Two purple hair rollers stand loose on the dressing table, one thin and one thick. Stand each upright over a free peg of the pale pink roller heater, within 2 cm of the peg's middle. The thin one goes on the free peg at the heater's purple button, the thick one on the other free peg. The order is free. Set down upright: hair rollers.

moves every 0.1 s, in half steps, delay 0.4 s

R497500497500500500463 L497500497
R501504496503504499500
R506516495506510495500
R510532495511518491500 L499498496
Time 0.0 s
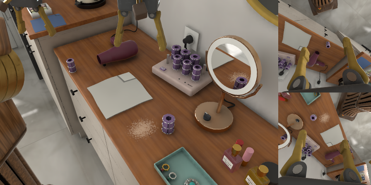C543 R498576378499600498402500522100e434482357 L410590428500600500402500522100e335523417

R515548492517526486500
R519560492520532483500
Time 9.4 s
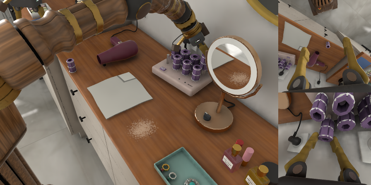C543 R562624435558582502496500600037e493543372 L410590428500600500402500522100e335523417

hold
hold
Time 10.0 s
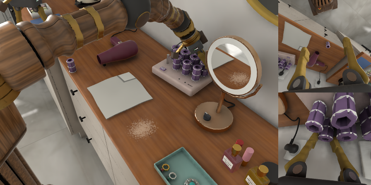C543 R562630435558581502496500600037e492549373 L410590428500600500402500522100e335523417

hold
hold
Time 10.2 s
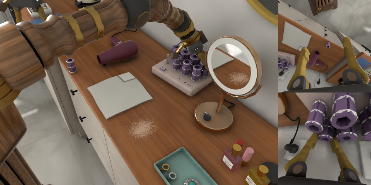C543 R562630435558581502496500600037e492549374 L410590428500600500402500522100e335523417

R494488487
R493470489
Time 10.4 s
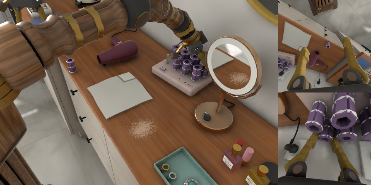C543 R562631435558581502496501600043e492549374 L410590428500600500402500522100e335523417

R493448489
R486420491502498501500
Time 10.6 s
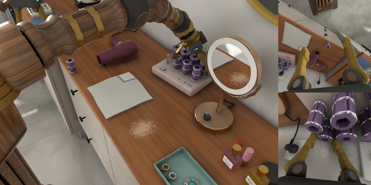C543 R562631435558581502496501600044e492549374 L410590428500600500402500522100e335523417

R473404493500494500511
R439414501500484500500e482432505
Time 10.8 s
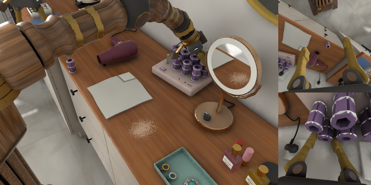C543 R562630435558581502496501600044e492549374 L410590428500600500402500522100e335523417

R401438506497474501500 L495498496
R372466512497468503500 L480498498
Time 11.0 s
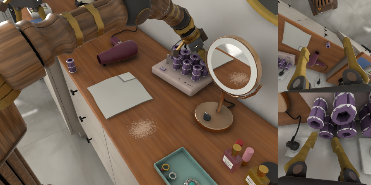C543 R562627435558581502496501600044e492547373 L410590428500600500402500522100e335523417

R359484514494464505500 L456496501
R355496515494464505500 L425496504
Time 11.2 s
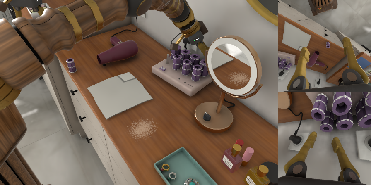C543 R560619435558581503494500600054e493541371 L410590428500600500402500522100e335523417

R352500516494462505500 L401496506
R350502517496462505500 L384496507
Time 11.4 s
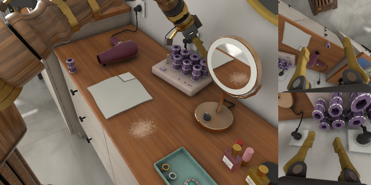C543 R555616436558582506489500599055e492531370 L410590428500600500402500522100e335523417

R352504518496462505500 L377494509
R352504516496462505500e450490539 L376494509
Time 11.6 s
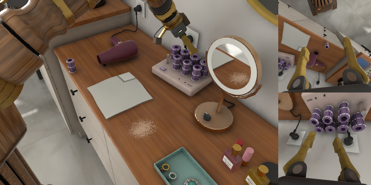C543 R544614438556582511479501598055e489524369 L407590428500600500402500522100e332523418

R352506516496462505500 L376494509
R352504516496462505500 L374494508
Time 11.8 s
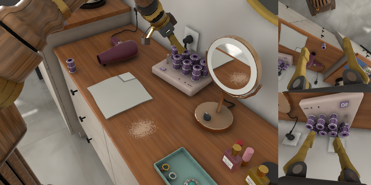C543 R529614440553583516467503594055e486519369 L398590429500600500402500522100e325522419

R353506514496464505500 L374496508
R353504514496462505500 L378496507
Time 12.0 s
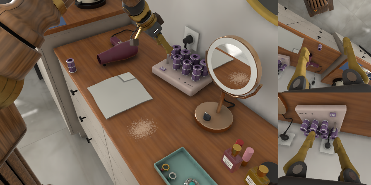C543 R518614442550584521457503590055e483516370 L388589430501600500402501522100e316521419

R353504514496462505500 L386496508
R353504514496462505500 L406494506
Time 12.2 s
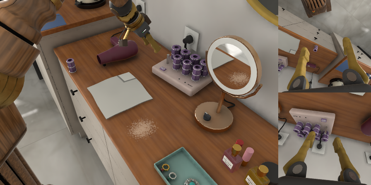C543 R506615443546585525447504585055e479513372 L378589431501600500402501522100e306521418

R353506514496462505500 L427496504
R355506515496462505500 L456496501
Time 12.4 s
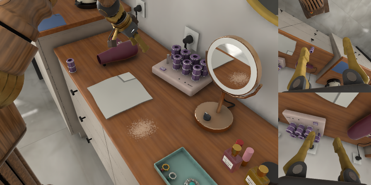C543 R497615445543586528441504581055e474511374 L371589432501600500402501522100e296522416

R355506515496462505500
R353506514496462505500
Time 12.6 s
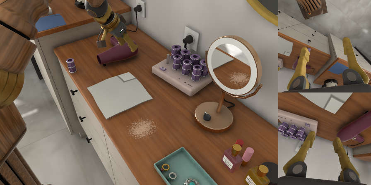C543 R482616447538587532431504572055e470509375 L359588433501600500402501522100e287523413

R353508512496462505500e446534544
R353516512496462505500e446542546
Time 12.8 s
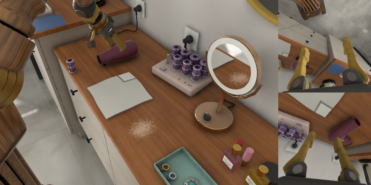C543 R471616448533588535424504564055e466509377 L353588433501600500402501522100e281524411

R357524513496460505500e447552546
R364540511496460505500e453566550
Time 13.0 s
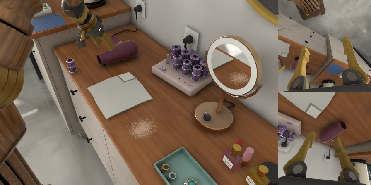C543 R462617450530588536419503558055e462509380 L352588434500600500402500522100e278524410

R377554509496462507500e461578550
R401558506496468505500
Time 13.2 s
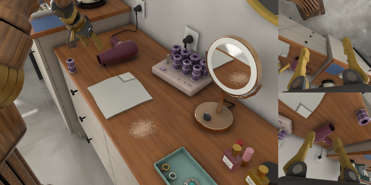C543 R447617452524589539412503547055e458509382 L352588434500600500402500522100e278524410

R430554503497474503500
R456542499499482502500
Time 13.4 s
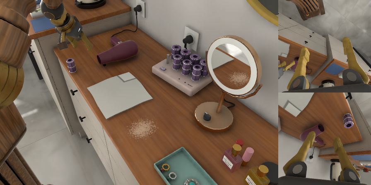C543 R436620453518590540407503537055e453511384 L352588434500600500402500522100e279524410

R474528496499488502500
R487516494
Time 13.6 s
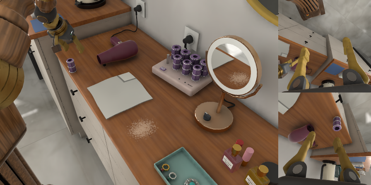C543 R428623454514591540404502529055e448514388 L352588434500600500402500522100e279524410

R494508494
hold
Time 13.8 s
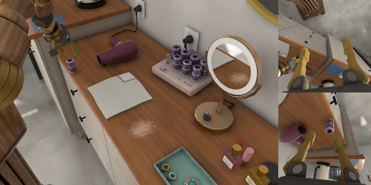C543 R420629455509591539402501520055e445518390 L352588434500600500402500522100e279524410

hold
hold
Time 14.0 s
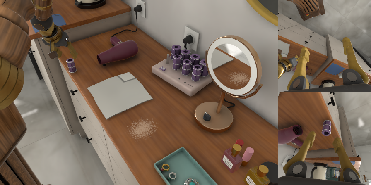C543 R419631455508592540401501517055e444521392 L352588434500600500402500522100e279524410

hold
hold
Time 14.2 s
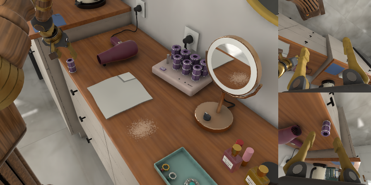C543 R418632455507592539401500517055e444522392 L352588434500600500402500522100e279524410

R497500495 L500498494
hold
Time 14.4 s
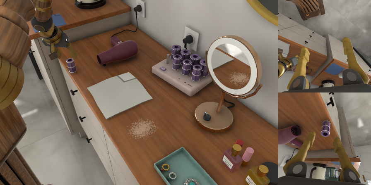C543 R418632455507592539401500517055e444522392 L352588434500600500402500522100e279524410

hold
hold
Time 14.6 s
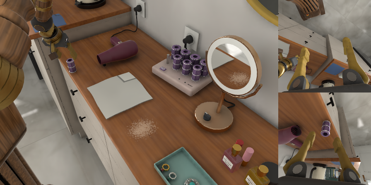C543 R418632455507592539401500517055e444522392 L352588434500600500402500522100e279524410

R500518500502500501492
R500536506 L499498496
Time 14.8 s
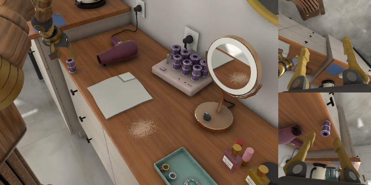C543 R418632455507592539401500517055e444522392 L352588433500600500402500522100e279524410

R501552511
R499556510
R500544506
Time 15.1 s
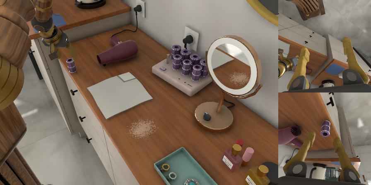C543 R418632455507592539401500517055e444522392 L352588433500600500402500522100e279524410

R499528502
R499514497
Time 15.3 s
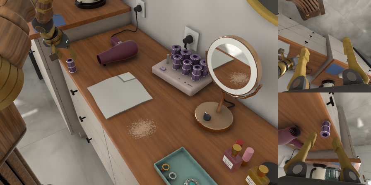C543 R418634456507592540401500517047e444524393 L352588433500600500402500522100e279524410

hold
hold
